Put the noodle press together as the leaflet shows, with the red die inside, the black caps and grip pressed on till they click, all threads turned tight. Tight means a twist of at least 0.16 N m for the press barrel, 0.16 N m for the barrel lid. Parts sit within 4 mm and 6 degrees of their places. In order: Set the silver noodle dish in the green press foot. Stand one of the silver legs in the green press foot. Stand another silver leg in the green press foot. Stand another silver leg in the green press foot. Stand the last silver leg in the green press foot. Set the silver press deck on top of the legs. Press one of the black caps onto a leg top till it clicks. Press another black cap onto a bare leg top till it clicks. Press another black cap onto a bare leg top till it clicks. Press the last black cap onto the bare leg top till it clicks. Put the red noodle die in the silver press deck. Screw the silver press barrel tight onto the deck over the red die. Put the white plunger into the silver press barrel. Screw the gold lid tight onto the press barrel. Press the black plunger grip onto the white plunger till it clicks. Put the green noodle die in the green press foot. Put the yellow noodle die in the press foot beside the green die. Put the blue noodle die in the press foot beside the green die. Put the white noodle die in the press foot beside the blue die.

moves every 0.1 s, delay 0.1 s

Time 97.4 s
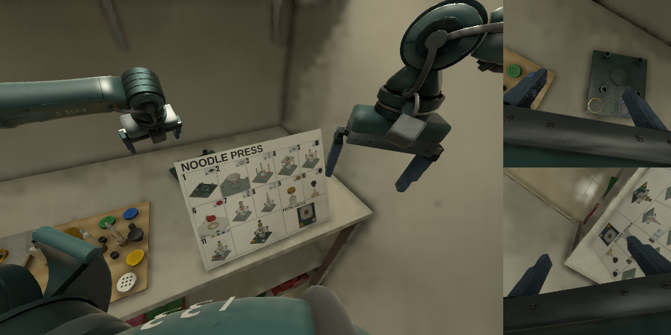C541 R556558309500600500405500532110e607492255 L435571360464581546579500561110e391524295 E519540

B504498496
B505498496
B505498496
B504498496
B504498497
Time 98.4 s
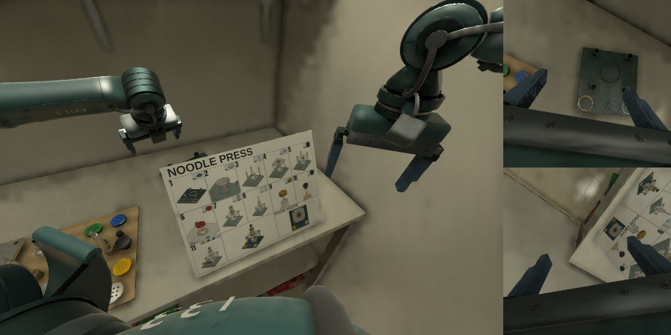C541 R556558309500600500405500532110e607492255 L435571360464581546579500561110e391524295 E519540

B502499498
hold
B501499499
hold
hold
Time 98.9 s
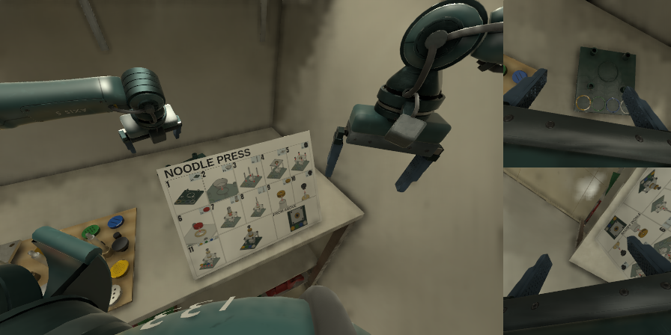C541 R556558309500600500405500532110e607492255 L435571360464581546579500561110e391524295 E519540

hold
hold
E510500
E533501
E567502
E599503
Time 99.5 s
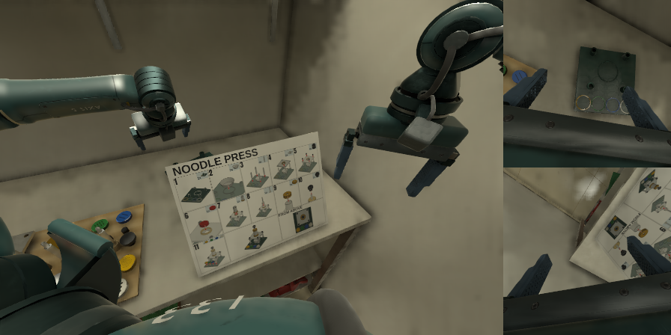C541 R562558305500600500408500539110e609492248 L445571365467581549583500556110e396524304 E523541

E621503
E628503
E618503
E592502
E557501
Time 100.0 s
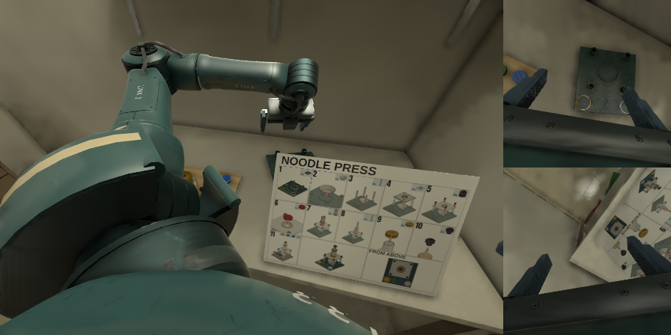C542 R596558257500600500447500585110e602492183 L536570374501581559600500497110e461523352 E558542

hold
hold
hold
hold
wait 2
L497490499
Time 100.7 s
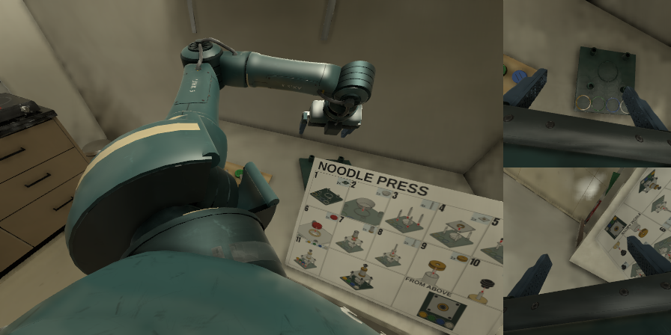C542 R600558244500600500460500592110e594492170 L557570368510581558599500483110e479523357 E566542

L490482498500499500500
L475485495497492498500
L461495493494484497497
L453507491493480497500
L449516490493479497500
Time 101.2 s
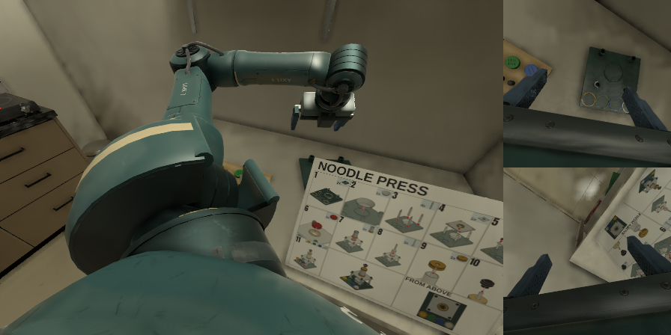C542 R600558244500600500460500592110e594492170 L547565366505583555600497494107e472526357 E566542

L448520489493479497500
L449521489493479497500
L450522489493479497500
L450522489493480497500
L449522489494480497500e457526472
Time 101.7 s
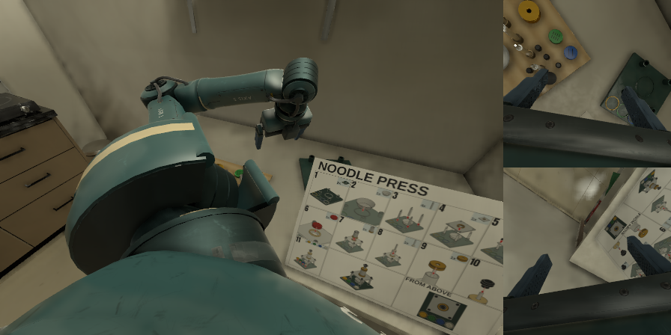C542 R600558244500600500460500592110e594492170 L520575360492590544594493533107e453542351 E566542

L449521489494480497500e455517466
L450520488493480497500e455508461
L451520488493480497500e455499456
L451521489493480497500e456490451
L452521489493481497500e460483448
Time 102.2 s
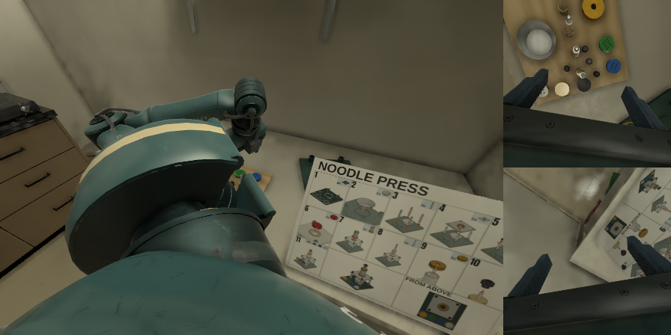C542 R600558244500600500460500592110e594492170 L493586354485595528575493566107e428551332 E566542

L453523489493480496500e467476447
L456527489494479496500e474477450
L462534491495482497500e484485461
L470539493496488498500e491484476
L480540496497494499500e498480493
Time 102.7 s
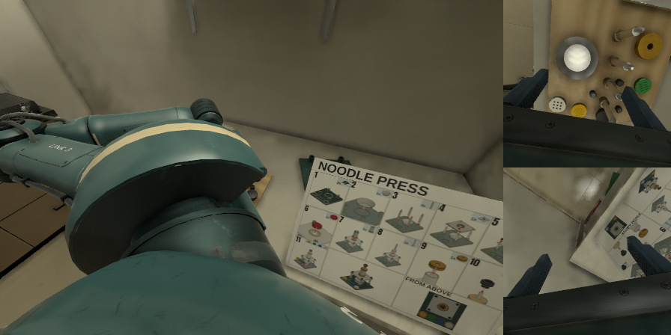C542 R600558244500600500460500592110e594492170 L469600349484598510546498589107e412541305 E566542

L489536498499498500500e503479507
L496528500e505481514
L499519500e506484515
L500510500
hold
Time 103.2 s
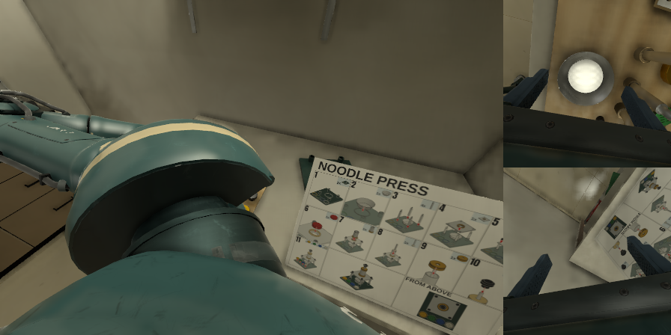C542 R600558244500600500460500592110e594492170 L463618347485599507541500591107e413531308 E566542

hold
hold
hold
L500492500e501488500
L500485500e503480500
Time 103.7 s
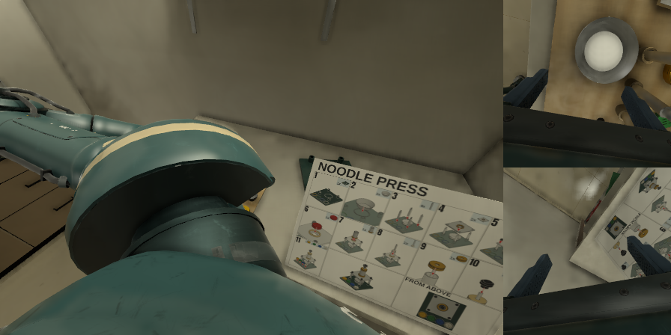C542 R600558244500600500460500592110e594492170 L463618347485599507541500591107e414531308 E566542

L500479499
L500477500
L500479500
L500484500
L500492500
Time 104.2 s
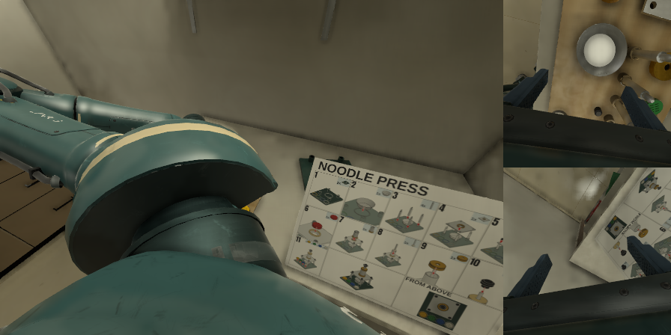C542 R600558244500600500460500592110e594492170 L463607347485599507541500591107e414523305 E566542

L500498500
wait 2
R500498500 L500498500
R500491500e500491500 L500491500e500492499
R500482500e500482500 L500483500e500483500
R500477500e500478500 L500477500e500478500
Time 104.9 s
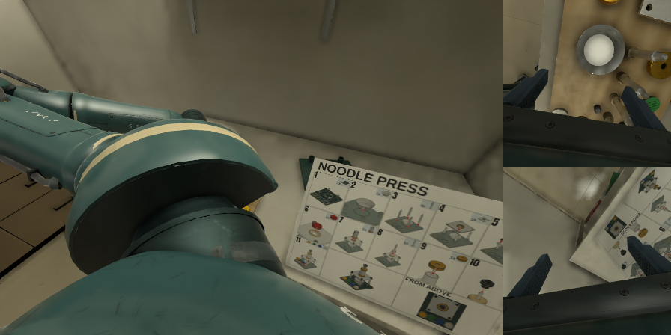C542 R600557244500600500460500592110e594492170 L463605347485599507541500591107e414522304 E566542

R500476500e500478500 L500475500e500478498
R500477500e500478500 L500476500e500478499
R500481500e501479500 L500482500e500479501
R500490500e501486500 L500490500e500486503
hold
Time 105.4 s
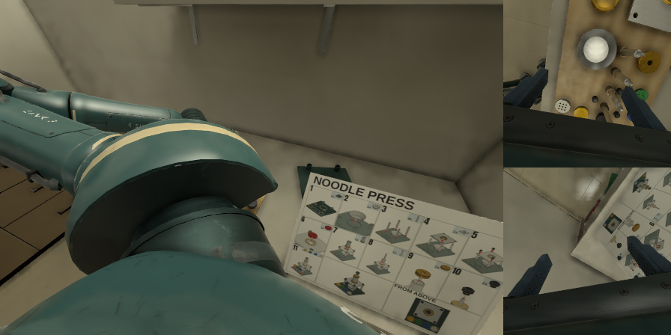C542 R600557244500600500460500592110e594492170 L463605347485599507541500591107e414522304 E566542

L500500500
hold
hold
hold
B495501500
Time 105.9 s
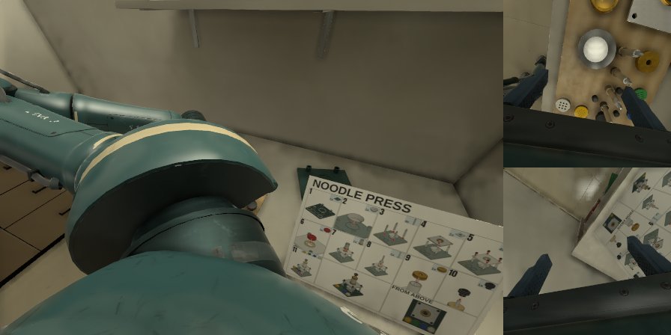C542 R600558244500600500460500592110e594492170 L463606347485599507541500591107e414522304 E566542

B482503501
B468505502
B462506503
B468506503
B483503502
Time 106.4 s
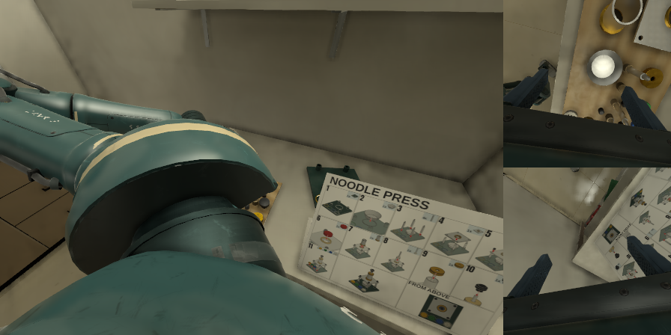C542 R600558244500600500460500592110e597492170 L463606347485599507541500591107e416522305 E566542

hold
hold
hold
hold
hold
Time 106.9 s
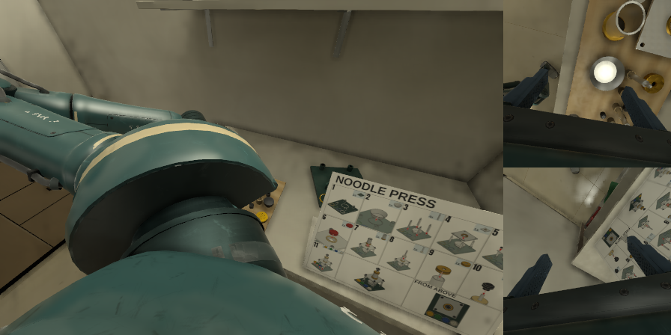C542 R600558244500600500460500592110e594492170 L463606347485599507541500591107e413522304 E566542

hold
L503503504501502501500
L505507509503506503493
L506516514506514507500
L508526518509521511500
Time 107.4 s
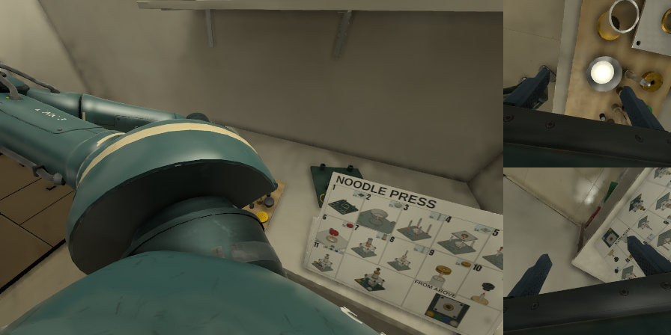C542 R600558244500600500460500592110e594492170 L464608350482598511547498588100e415522308 E566542

L510534520510524513500
L510537521511524513500
L509533518510521511500
L508527513507516509500
L505521509504508505500
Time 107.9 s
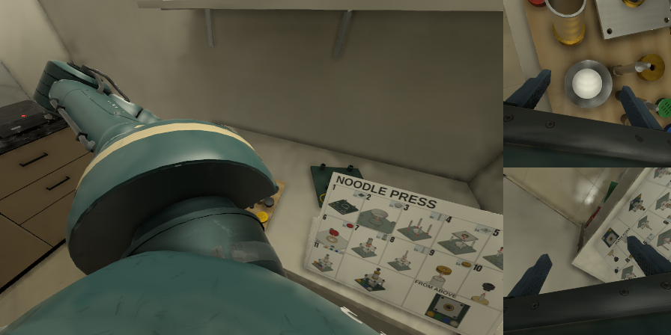C542 R600558244500600500460500592110e594492170 L468626359471588537579499562100e426527330 E566542

L503517506
L502509502
L501503500
L500500500e497501498
Le496502497
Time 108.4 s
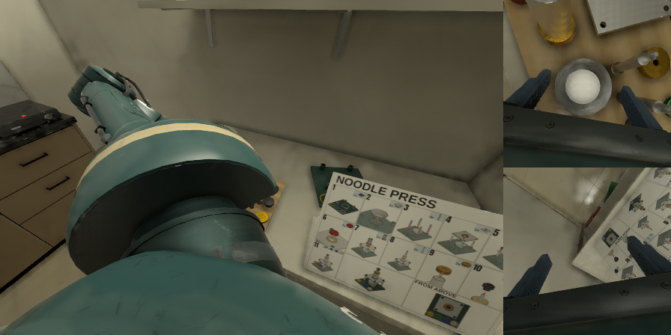C542 R600558244500600500460500592110e594492170 L470632361471586541581500558100e433531337 E566542

hold
hold
L500509500500501500500
L500517499
L500519499
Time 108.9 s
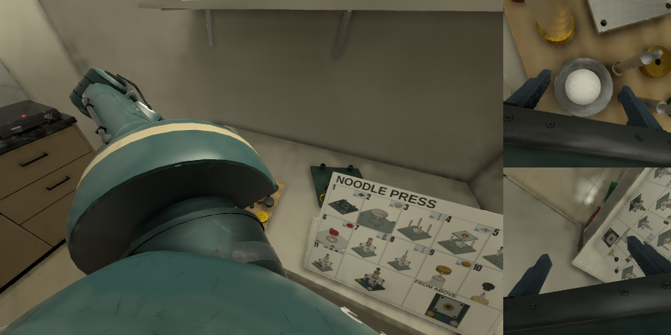C542 R600558244500600500460500592110e594492170 L470634362471587541582500558100e433532338 E566542

L500515500500500499500
L500508500
hold
hold
L500500500500500500487
hold
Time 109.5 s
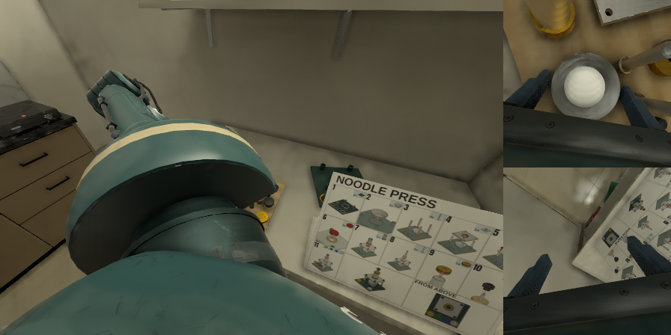C542 R600558244500600500460500592110e594492170 L470639361472587541582499558100e437534341 E566542

hold
hold
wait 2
L500489500
L500476500
L499462499
